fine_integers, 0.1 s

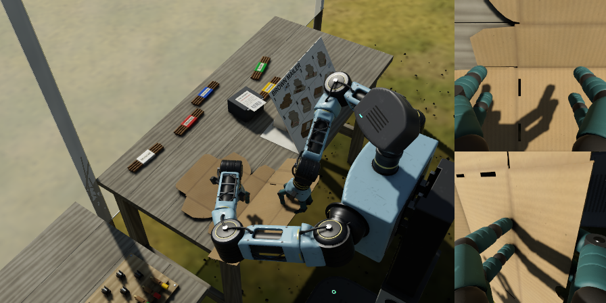R 334 -46 78, 20 -1 -98, -98 2 -20, 40, tips 19 -28 131, 19 28 131, -19 28 131, -19 -28 131. L 494 92 76, 1 0 -100, -2 -100 0, 99, tips 19 58 131, 19 -58 131, -19 -57 131, -19 58 131. Base. Camera -124 867 1495, 42 -52 -75, -81 -58 -6
33368,-4562,7811,-20971,21367,-2213,3960,1867,-2795,13124,1857,2784,13090,-1857,2796,13126,-1857,-2830,13138,49370,9204,7629,-31401,275,-234,9912,1859,5763,13100,1857,-5769,13124,-1857,-5736,13136,-1857,5818,13115,0,0,0

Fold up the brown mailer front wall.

31950,-4576,4487,-20138,20525,-3607,3884,1866,-2859,13155,1857,2746,13055,-1857,2804,13120,-1857,-2839,13134,45850,7692,5677,-31419,275,-75,9931,1857,5745,13106,1857,-5805,13116,-1857,-5768,13120,-1857,5818,13109,14,4,1
